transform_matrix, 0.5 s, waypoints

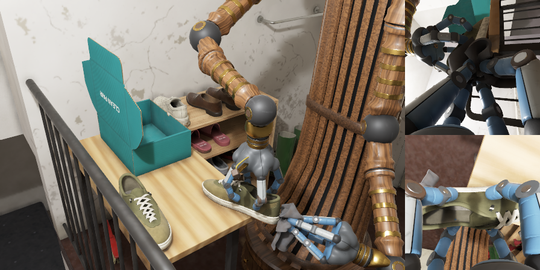R 543 193 65, 0 0 -100, -38 -92 0, 74, tips 0 -47 176, 46 -3 175, -1 46 176, -43 -2 175. L 482 315 22, 57 -79 22, -39 -50 -77, 19, tips 0 30 172, 15 12 185, 2 -8 183, -13 8 185. Base. Camera 1120 840 777, -45 -73 -51, -85 52 1
right matrix: 0.924 -0.383 -0.001 0.543 -0.383 -0.924 -0.003 0.193 0.001 0.003 -1.000 0.065; gripper: 0.074; thumb: 0.000 -0.047 0.176; index: 0.046 -0.003 0.175; middle: -0.001 0.046 0.176; ring: -0.043 -0.002 0.175
left matrix: -0.724 -0.395 0.566 0.482 -0.348 -0.500 -0.793 0.315 0.596 -0.771 0.224 0.022; gripper: 0.019; thumb: 0.000 0.030 0.172; index: 0.015 0.012 0.185; middle: 0.002 -0.008 0.183; ring: -0.013 0.008 0.185
base: 0.000 0.000 0.000

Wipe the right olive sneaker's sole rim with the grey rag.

right matrix: 0.891 -0.454 0.000 0.545 -0.454 -0.891 -0.004 0.197 0.002 0.004 -1.000 0.065; gripper: 0.058; thumb: -0.001 -0.038 0.172; index: 0.044 -0.003 0.175; middle: 0.000 0.045 0.175; ring: -0.028 -0.011 0.169
left matrix: -0.719 -0.376 0.585 0.489 -0.364 -0.513 -0.777 0.314 0.592 -0.772 0.232 0.023; gripper: 0.004; thumb: 0.000 0.020 0.167; index: -0.043 0.000 0.144; middle: 0.000 0.042 0.145; ring: 0.043 0.000 0.143
